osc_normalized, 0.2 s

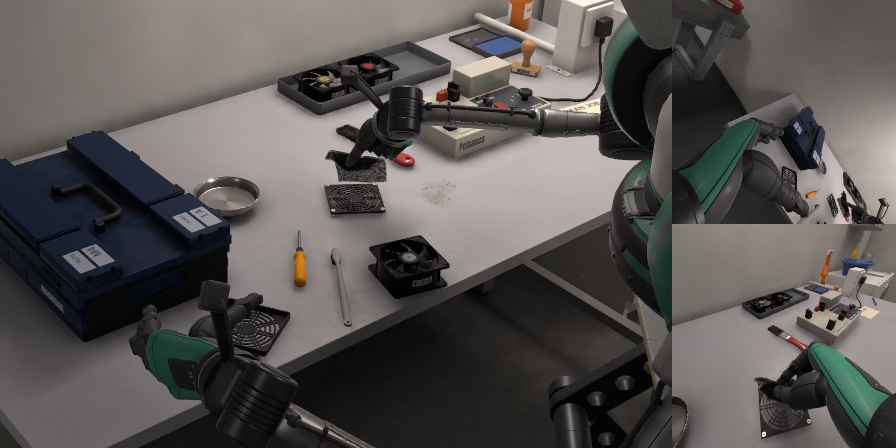R 446 -582 88, 51 -17 -84, -30 -95 2, 0, tips 15 39 125, 16 54 126, 6 44 65, -10 42 58, -21 41 53. L 561 95 252, -6 -99 -15, -95 1 30, 96, tips 15 12 123, 21 -106 124, 4 -106 125, -13 -107 122, -28 -104 102. Camera 350 1046 965, 6 -85 -53, -99 -10 4

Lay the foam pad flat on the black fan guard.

[0.002, -0.010, -0.052, 0.000, 0.000, 0.000, 1.00, 0.000, 0.000, 0.000, 0.000, 0.000, 0.000, 0.000, 0.000, 0.000, 0.000, 0.000, 0.000, 0.000, 0.000, 0.000, 0.000, 0.000, 0.000, 0.000, 0.000, 0.000, -1.00, 0.000, 0.000, 0.000, 0.000, 0.000, 0.000, 0.000, 0.000, 0.000, 0.000, 0.000, 0.000, 0.000, 0.000, 0.000]
